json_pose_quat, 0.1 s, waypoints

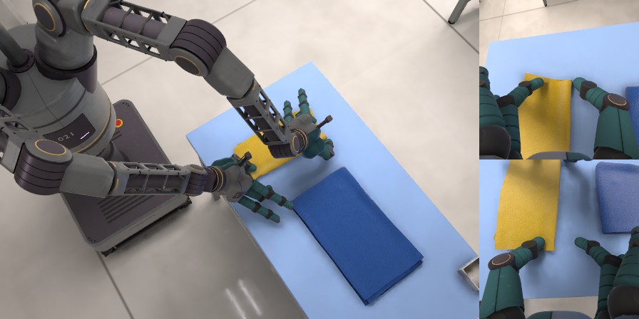R 616 480 816, 7 63 -77, 99 2 11, 73, tips 0 -50 232, 37 161 209, 0 51 234, -37 159 212. L 594 770 818, -17 63 -76, 98 1 -20, 72, tips 0 50 232, 37 -160 210, 0 -51 235, -37 -159 211. Camera 1093 177 2396, -34 17 -93, 54 84 -5
{"right": {"position": [0.616, 0.480, 0.816], "rotation": [0.204, -0.647, -0.683, -0.270], "gripper": 0.073, "thumb": [0.000, -0.050, 0.232], "index": [0.037, 0.161, 0.209], "middle": [0.000, 0.051, 0.234], "ring": [-0.037, 0.159, 0.212]}, "left": {"position": [0.594, 0.770, 0.818], "rotation": [0.302, -0.682, -0.645, -0.165], "gripper": 0.072, "thumb": [0.000, 0.050, 0.232], "index": [0.037, -0.160, 0.210], "middle": [0.000, -0.051, 0.235], "ring": [-0.037, -0.159, 0.211]}}

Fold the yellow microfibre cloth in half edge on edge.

{"right": {"position": [0.627, 0.479, 0.816], "rotation": [0.206, -0.649, -0.681, -0.268], "gripper": 0.090, "thumb": [0.000, -0.066, 0.231], "index": [0.037, 0.164, 0.207], "middle": [0.000, 0.053, 0.234], "ring": [-0.037, 0.165, 0.206]}, "left": {"position": [0.604, 0.769, 0.818], "rotation": [0.302, -0.682, -0.646, -0.164], "gripper": 0.082, "thumb": [0.000, 0.057, 0.232], "index": [0.037, -0.164, 0.207], "middle": [0.000, -0.053, 0.234], "ring": [-0.037, -0.164, 0.206]}}
